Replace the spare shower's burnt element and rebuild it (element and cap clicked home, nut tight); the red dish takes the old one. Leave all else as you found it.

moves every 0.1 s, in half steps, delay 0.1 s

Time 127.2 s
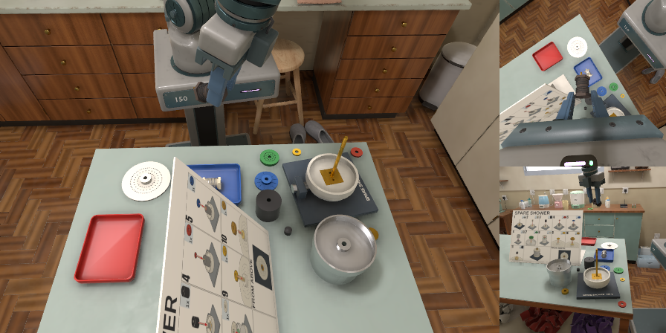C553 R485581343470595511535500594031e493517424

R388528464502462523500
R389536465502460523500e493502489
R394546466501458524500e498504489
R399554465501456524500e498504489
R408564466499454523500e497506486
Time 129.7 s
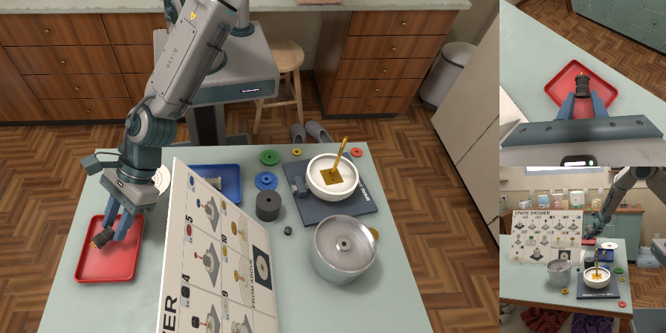C553 R435651323460576449425506566031e502541394

R499522494
R498522496495498497500
R501516498
R502508501
hold
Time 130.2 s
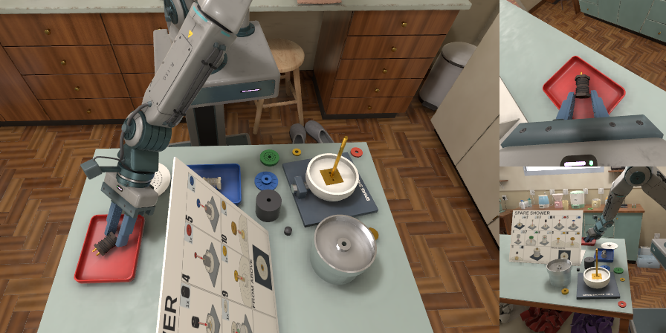C553 R435656322466574442424515563031e503547390

R500502500
hold
hold
R500500500500500500518
hold
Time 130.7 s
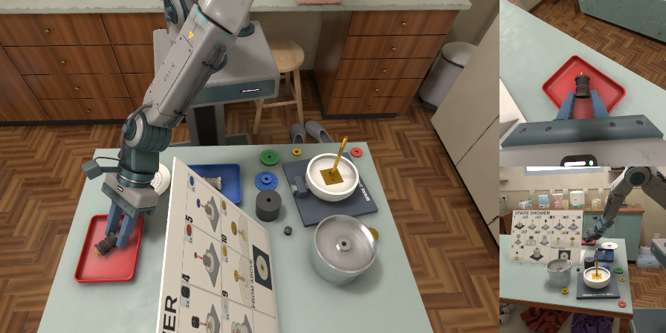C553 R435656322466574442424514563035e504547390

hold
hold
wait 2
R505492508
R511482516
R514472523
